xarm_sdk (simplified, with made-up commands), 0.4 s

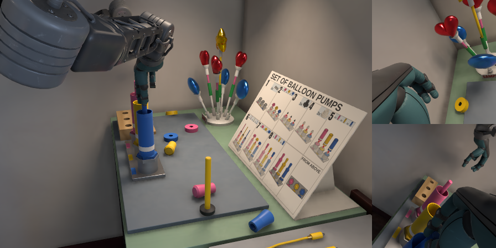R 396 -59 1004, -3 3 -100, 2 100 3, 4, tips 14 35 124, 24 53 126, 6 56 125, -10 43 56. L 477 351 1015, 0 -1 -100, -81 -58 1, 56, tips 15 -11 125, 23 -82 126, 6 -83 125, -10 -40 66. Base. Camera 280 -912 1285, 25 89 -38, 96 -27 -1
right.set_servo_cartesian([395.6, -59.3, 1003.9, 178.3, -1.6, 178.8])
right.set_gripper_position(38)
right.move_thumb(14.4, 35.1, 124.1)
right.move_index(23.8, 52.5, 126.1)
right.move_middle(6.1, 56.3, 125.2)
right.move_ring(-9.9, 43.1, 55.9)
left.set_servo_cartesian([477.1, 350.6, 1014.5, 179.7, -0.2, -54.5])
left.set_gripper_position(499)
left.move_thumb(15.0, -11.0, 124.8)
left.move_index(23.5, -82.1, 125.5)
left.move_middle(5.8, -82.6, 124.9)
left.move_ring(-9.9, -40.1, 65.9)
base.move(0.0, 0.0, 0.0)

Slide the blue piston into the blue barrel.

right.set_servo_cartesian([395.6, -59.4, 1004.2, 178.3, -1.6, 178.8])
right.set_gripper_position(216)
right.move_thumb(14.7, 23.2, 124.5)
right.move_index(23.0, 68.3, 125.5)
right.move_middle(6.2, 68.2, 125.6)
right.move_ring(-9.9, 42.1, 57.9)
left.set_gripper_position(502)
left.move_thumb(14.9, -11.1, 124.8)
left.move_index(23.5, -82.0, 125.5)
left.move_middle(5.8, -83.0, 124.8)
left.move_ring(-9.9, -40.1, 65.4)
base.move(0.1, 0.0, 0.0)
